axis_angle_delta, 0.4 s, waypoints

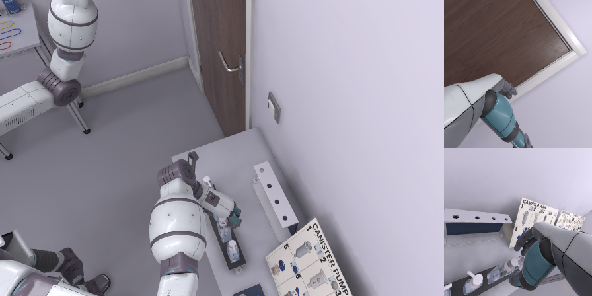R 586 -399 217, -1 0 -100, 40 -92 0, 51, tips 20 23 153, 34 96 155, 9 94 154. L 822 49 769, 30 -96 0, -96 -29 -2, 119, tips 21 14 152, 30 -130 154, 6 -130 154. Camera 312 -803 1458, 31 41 -86, 75 -66 -5

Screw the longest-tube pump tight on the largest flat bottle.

right position: -4.8 2.0 7.9; rotation: -0.30 0.43 0.85 22.8; gripper: 8.1; thumb: 0.1 -1.5 0.0; index: 0.0 1.3 0.0; middle: 0.0 1.5 0.0
left position: -0.1 0.0 0.0; rotation: -0.91 0.30 0.28 0.2; thumb: 0.0 0.0 0.0
